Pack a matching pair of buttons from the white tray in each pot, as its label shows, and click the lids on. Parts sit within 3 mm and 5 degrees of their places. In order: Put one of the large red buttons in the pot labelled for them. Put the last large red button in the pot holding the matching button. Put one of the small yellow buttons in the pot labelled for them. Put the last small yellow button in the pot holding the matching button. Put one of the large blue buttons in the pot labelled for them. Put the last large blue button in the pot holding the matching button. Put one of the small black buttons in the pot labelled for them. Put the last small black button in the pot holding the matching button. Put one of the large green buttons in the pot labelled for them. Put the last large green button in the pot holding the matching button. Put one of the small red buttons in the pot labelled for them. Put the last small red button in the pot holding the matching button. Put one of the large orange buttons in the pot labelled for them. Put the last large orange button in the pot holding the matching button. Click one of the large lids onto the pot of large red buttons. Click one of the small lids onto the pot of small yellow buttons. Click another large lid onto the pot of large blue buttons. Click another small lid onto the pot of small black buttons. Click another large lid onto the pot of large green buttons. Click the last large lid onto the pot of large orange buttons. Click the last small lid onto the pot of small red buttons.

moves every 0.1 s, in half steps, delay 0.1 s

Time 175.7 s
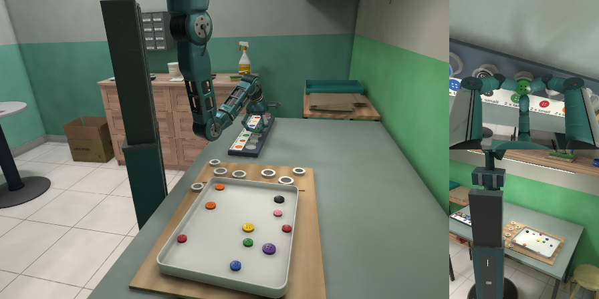C524 R532615556500600500450500414025t500478637i517510637m482510637e481588501

Ri492494494m509491493
R500500500i492494494m509491493
Rt500504498i496497497m505495497
Rt500501500i499500500m501500500
Rt500499500i501500500m499500500
Rt500498500i502501500m498501500
Rt500497500i503502500m497502500
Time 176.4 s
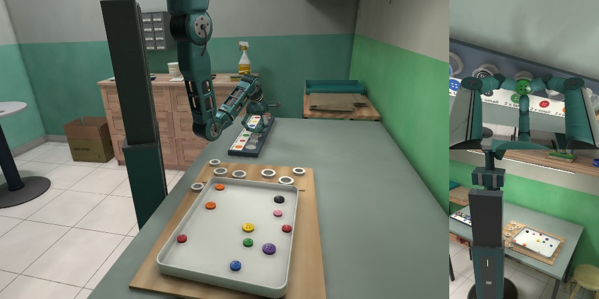C524 R532615556500600500450500414025t500478637i517510637m482511637e481588501

Ri504502500
hold
hold
hold
hold
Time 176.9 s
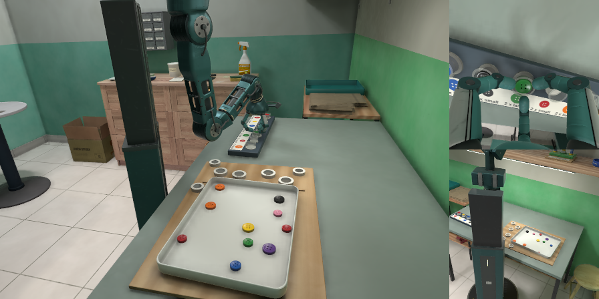C524 R532615556500600500450500414032t500475637i521512637m479512637e481588501

R500490500t500495500i504502500m496502500
R501476497t500491501i509505502m491505502
R505460482500506500500t500488507i513507510m487507510
R508452460500516500500t500486514i513508514m487508514
